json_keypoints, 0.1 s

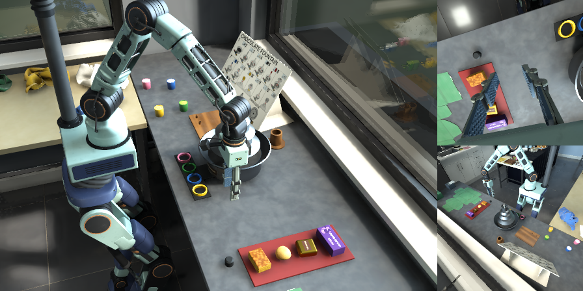R 336 -348 969, -2 1 -100, 6 100 1, 52. Base. Camera -76 -1336 1971, 28 74 -62, 94 -35 0
{"arm": {"points": [338.9, -349.5, 1088.8, 333.7, -383.7, 968.5, 338.1, -312.3, 969.3]}, "base": [0.0, 0.0, 0.000]}

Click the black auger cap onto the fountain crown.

{"arm": {"points": [316.3, -392.4, 1045.2, 313.7, -427.5, 925.0, 316.7, -356.0, 925.4]}, "base": [0.0, 0.1, 0.000]}
